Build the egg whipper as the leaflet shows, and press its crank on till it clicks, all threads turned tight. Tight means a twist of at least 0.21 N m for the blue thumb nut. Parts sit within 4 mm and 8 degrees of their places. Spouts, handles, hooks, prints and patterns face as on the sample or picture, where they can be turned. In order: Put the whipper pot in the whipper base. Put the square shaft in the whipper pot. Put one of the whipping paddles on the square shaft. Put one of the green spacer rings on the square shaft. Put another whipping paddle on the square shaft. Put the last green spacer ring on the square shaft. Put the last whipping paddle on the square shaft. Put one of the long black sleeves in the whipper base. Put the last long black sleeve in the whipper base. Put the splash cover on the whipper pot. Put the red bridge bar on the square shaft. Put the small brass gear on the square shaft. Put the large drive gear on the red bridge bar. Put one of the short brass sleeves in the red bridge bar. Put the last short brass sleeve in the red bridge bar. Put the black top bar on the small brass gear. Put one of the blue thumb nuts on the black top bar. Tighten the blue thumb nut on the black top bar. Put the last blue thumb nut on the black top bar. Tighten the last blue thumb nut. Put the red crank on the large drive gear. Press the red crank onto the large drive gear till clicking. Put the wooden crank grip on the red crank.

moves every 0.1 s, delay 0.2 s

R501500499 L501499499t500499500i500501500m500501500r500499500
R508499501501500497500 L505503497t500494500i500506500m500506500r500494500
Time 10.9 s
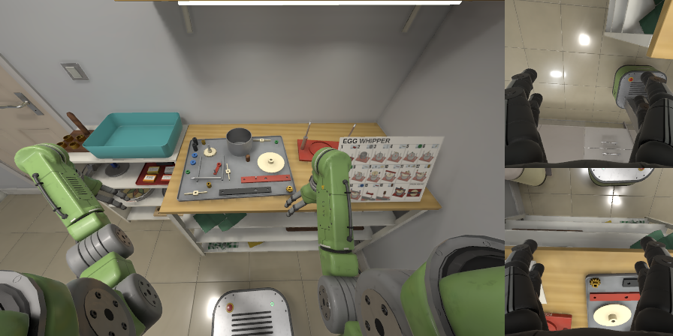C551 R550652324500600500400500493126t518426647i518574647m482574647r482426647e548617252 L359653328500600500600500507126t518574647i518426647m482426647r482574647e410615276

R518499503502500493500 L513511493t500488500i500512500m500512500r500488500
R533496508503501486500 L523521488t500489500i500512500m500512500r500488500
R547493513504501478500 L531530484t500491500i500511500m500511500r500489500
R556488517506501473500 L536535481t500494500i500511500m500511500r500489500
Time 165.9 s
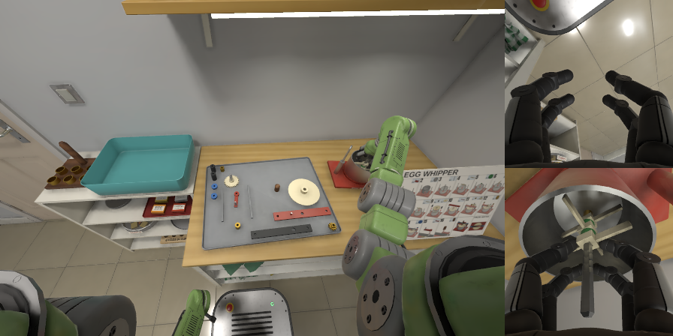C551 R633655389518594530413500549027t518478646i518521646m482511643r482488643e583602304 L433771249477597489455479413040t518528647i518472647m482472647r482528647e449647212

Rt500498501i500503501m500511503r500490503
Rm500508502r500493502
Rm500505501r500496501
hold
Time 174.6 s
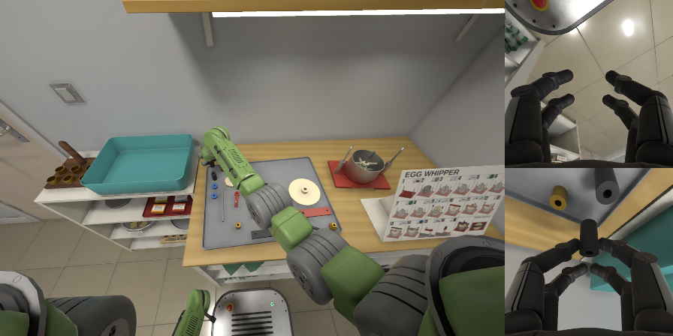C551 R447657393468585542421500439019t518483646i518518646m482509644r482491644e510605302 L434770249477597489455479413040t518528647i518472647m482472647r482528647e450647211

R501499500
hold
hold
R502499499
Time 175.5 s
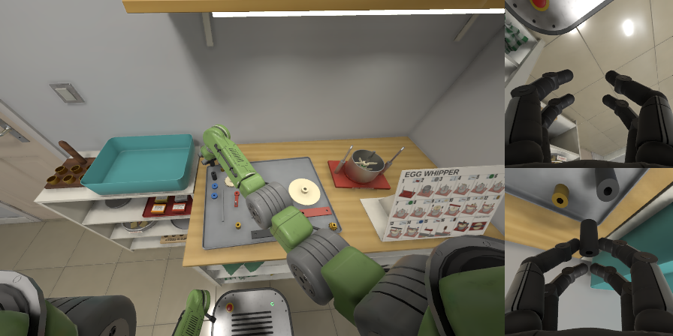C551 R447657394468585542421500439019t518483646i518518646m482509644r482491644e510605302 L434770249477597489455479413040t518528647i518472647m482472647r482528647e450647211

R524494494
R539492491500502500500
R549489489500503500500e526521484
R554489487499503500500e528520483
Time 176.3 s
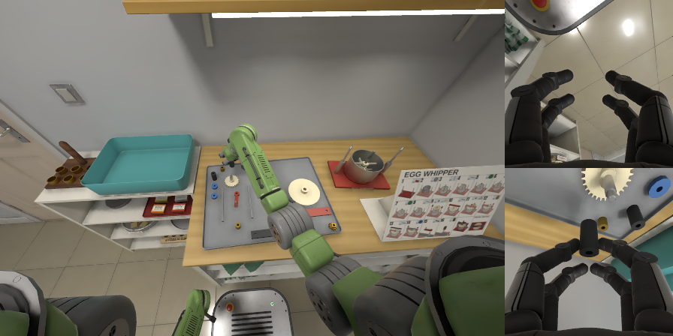C551 R478651387471585543417500445019t518483646i518518646m482509644r482491644e526618292 L434771249477597489455479413040t518528647i518472647m482472647r482528647e450647212

R555488489499506499500
R556488490499506499500
R556488491498507500500
R555488492498508500500
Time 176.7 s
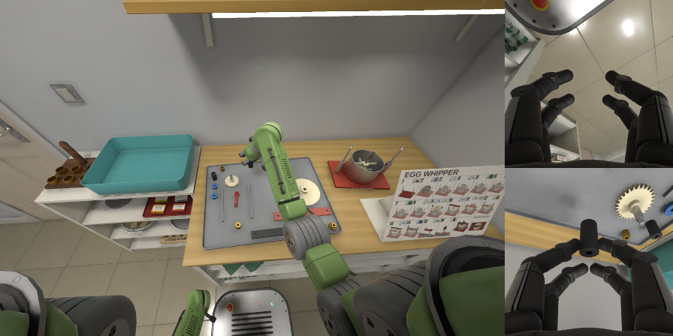C551 R501646383475586545412500452019t518483646i518518646m482509644r482491644e536620286 L434771249477597489455479413040t518528647i518472647m482472647r482528647e450647212

R555488493499509499500
R555489493499510498500
R555488493498510499500
R555488494498511499500
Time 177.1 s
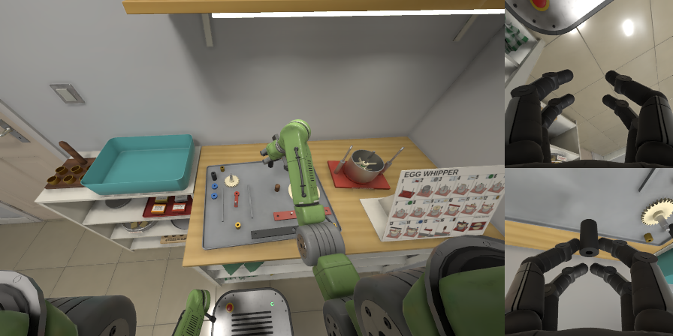C551 R524642380481587546407499463019t518483646i518518646m482509644r482491644e543620282 L434771249477597489455479413040t518528647i518472647m482472647r482528647e450647212

R555488495499511499500
R555488496500511499500
R554488496500511499500
R554488497500512499500
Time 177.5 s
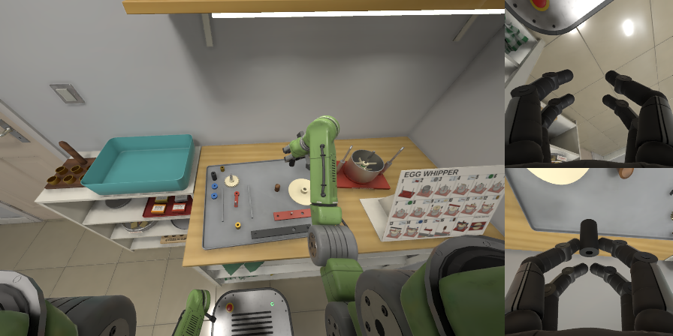C551 R547637379489588547403499478019t518483646i518518646m482509644r482491644e550618281 L434771249477597489455479413040t518528647i518472647m482472647r482528647e450647212

R554488498500512499500
R555488499501511499500
R554488500501511499500
R554488500501511499500e519494509
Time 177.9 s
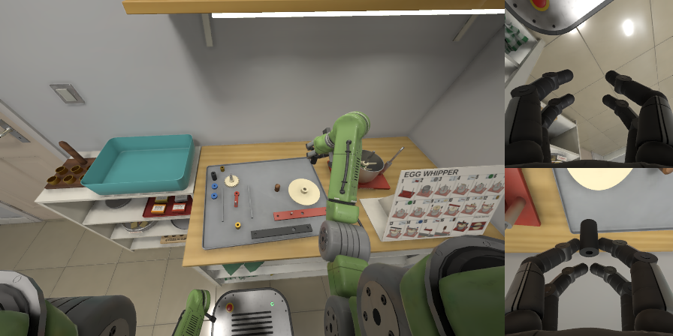C551 R570632378497588548400500494019t518483646i518518646m482509644r482491644e556615283 L433771249477597489455479413040t518528647i518472647m482472647r482528647e450647212

R554487501501510499500e520493510
R554488502501509500500e522491510
R554487503502509500500e523488510
R555488503502508499500e524488510
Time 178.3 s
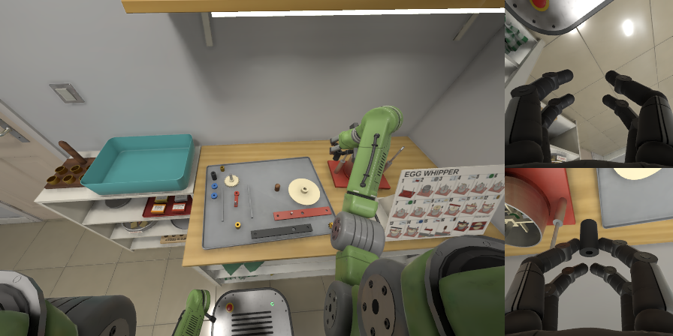C551 R593627379504587549400500508019t518483646i518518646m482509644r482491644e565611287 L433770249477597489455479413040t518528647i518472647m482472647r482528647e450647211

R554488504502507499500e525486511
R553488505501507499500e526485512
R553487505501506499500e527483512
R553487505502505499500e528481511
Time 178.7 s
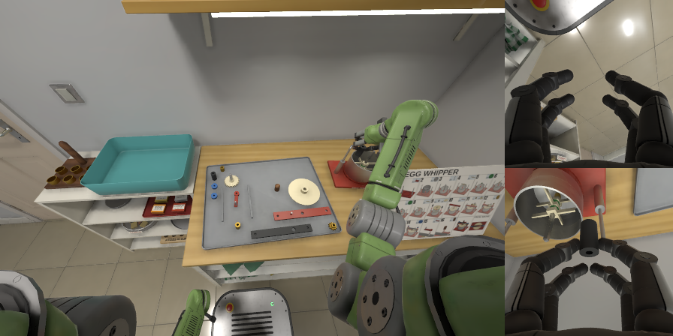C551 R616623381509586550402500518019t518483646i518518646m482509644r482491644e575605292 L433770249477597489455479413040t518528647i518472647m482472647r482528647e449647211

R554487506502505499500e529478511
R554488506501505499500e530476511
R553488507501504499500e530473511
R549488507502503499500e529471510
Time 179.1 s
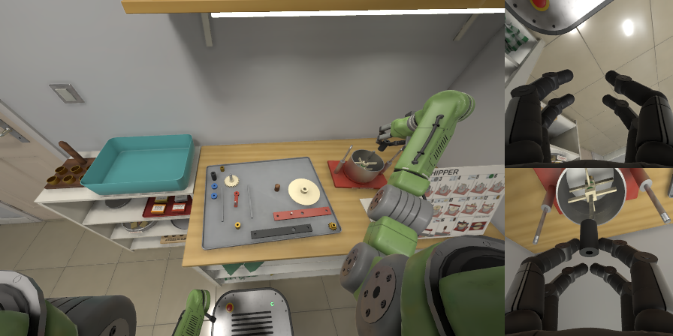C551 R639618384513586550403500525019t518483646i518518646m482509644r482491644e588596297 L433770249477597489455479413040t518528647i518472647m482472647r482528647e449647211

R543488506502503499500e525471508
R533491504e519477506
R521493503e513483504
R510496501e506492502
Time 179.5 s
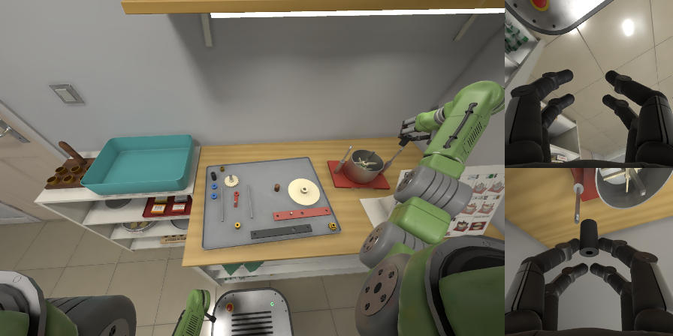C551 R657614387514585551404499529019t518483646i518518646m482509644r482491644e598584300 L433771249477597489455479413040t518528647i518472647m482472647r482528647e449647211

Re502498501
hold
hold
hold
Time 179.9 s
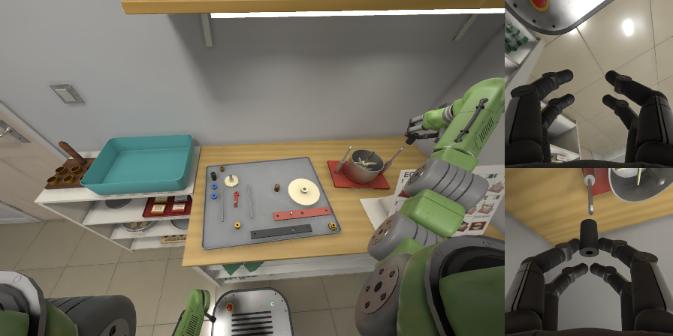C551 R660614387515585551404500529019t518483646i518518646m482509644r482491644e600582301 L433771249477597489455479413040t518528647i518472647m482472647r482528647e449647211

hold
R498499499
R496499499
hold
hold
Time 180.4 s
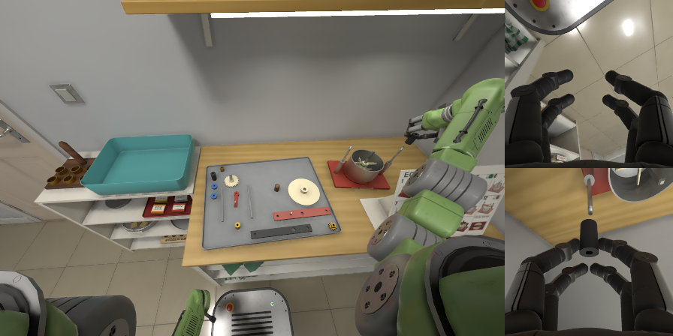C551 R660614387515585551404500529019t518483646i518518646m482509644r482491644e599582301 L433771249477597489455479413040t518528647i518472647m482472647r482528647e449647211

hold
R499499499
R499501499500501500500
R499506499
R498511499
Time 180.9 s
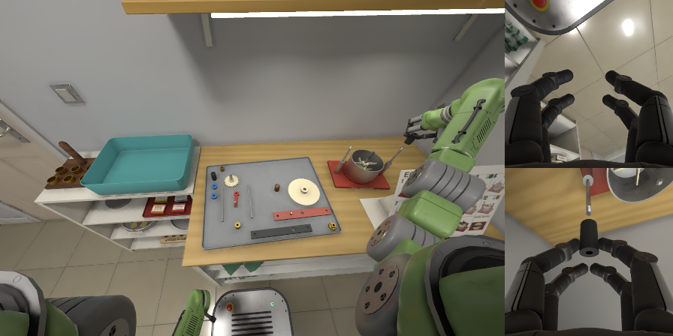C551 R660614388515585551404500529019t518483646i518518646m482509644r482491644e599582301 L433771249477597489455479413040t518528647i518472647m482472647r482528647e449647211

R498511498
R499508498
hold
hold
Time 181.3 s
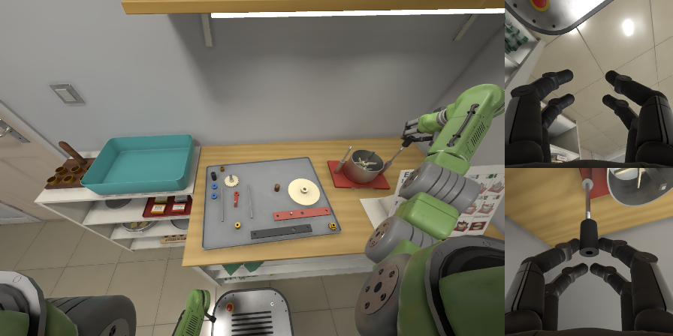C551 R659618388516585551405500530019t518483646i518518646m482509644r482491644e599585301 L433771249477597489455479413040t518528647i518472647m482472647r482528647e449647211

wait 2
R498499499
hold
R498501499
R499502499
R499504499
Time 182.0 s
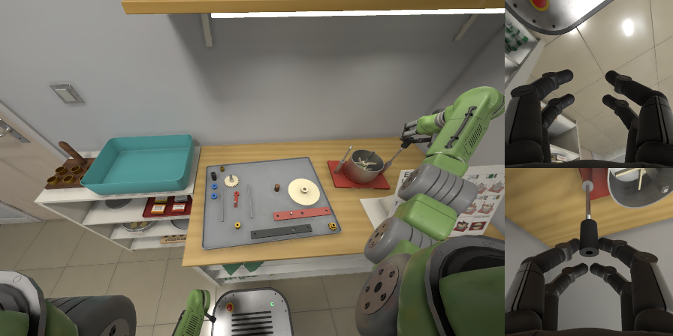C551 R659619388516585551405500530019t518483646i518518646m482509644r482491644e599586301 L433771249477597489455479413040t518528647i518472647m482472647r482528647e449647211

R499504498
R498500498
R499494499
hold
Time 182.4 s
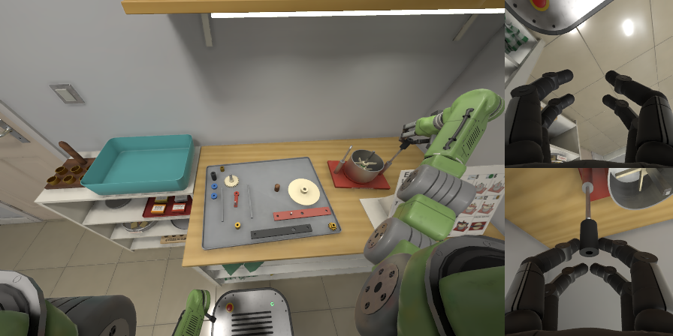C551 R659621387516585551405500530019t518483646i518518646m482509644r482491644e599587300 L433771249477597489455479413040t518528647i518472647m482472647r482528647e449647211

R499498498
R498503498
R499505499
R499503499
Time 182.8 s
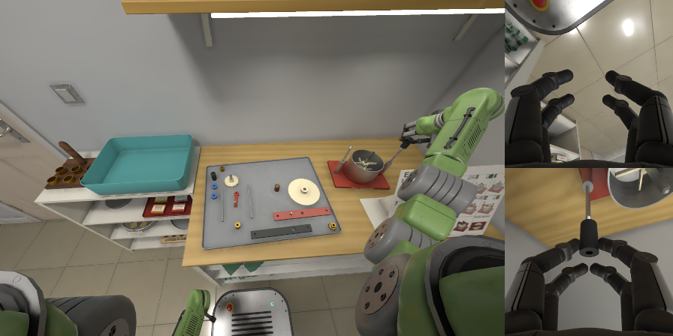C551 R659620387516585551405500530019t518483646i518518646m482509644r482491644e599587300 L433771249477597489455479413040t518528647i518472647m482472647r482528647e449647211

hold
hold
hold
hold
